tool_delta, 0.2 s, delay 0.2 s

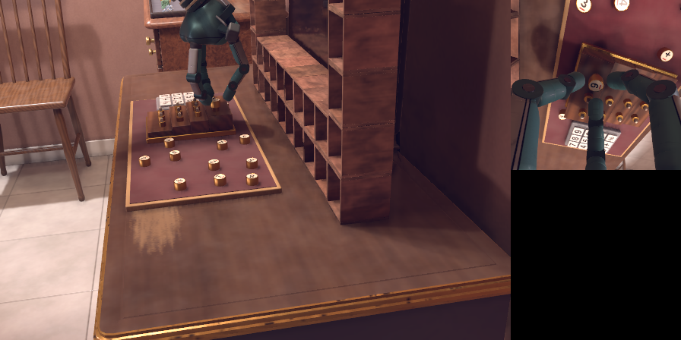R -86 303 1016, 0 100 0, -100 0 2, 29, tips 0 -23 152, 20 11 152, -19 11 152. Base. Camera 1143, -2 41 91, 100 5 0

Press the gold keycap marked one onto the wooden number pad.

R448497488500500523500t500500499i500500500m500500500 B500500500
